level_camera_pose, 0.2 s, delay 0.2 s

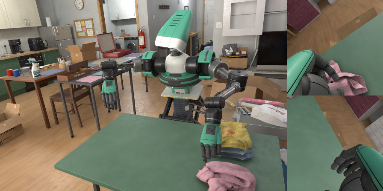R -192 415 1019, 1 100 0, 13 0 -99, 42, tips 15 18 125, 21 75 125, 4 75 125, -13 76 121, -27 78 109. L 203 532 680, 0 100 0, 40 0 92, 5, tips 15 -32 124, 15 -61 125, 7 -43 74, -10 -40 66, -21 -39 60. Base. Camera 628, -3 34 94, 100 9 0
R452604505501600500513500401042t500500500i500500500m500500500r500500500l500500500 L551633420500600500540500592005t500500500i500500500m500500500r500500500l500500500 B500500500

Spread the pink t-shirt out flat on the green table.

R452604505501600500513500401041i500499500 L550637418500600500540500592006i500500501l501500500
